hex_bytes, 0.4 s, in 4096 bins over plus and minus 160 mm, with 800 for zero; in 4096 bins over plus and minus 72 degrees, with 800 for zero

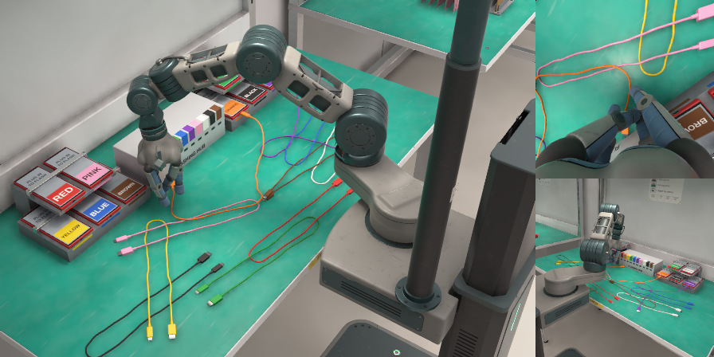R -234 1154 1326, 16 98 -11, -81 19 56, 0, tips 0 22 147, 26 0 168, 0 33 168, -25 0 168. Base. Camera 1201, 0 64 77, 100 0 0

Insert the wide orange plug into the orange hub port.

80180781B800800800FFF8007F08058008008008008067F47F1800807800800800
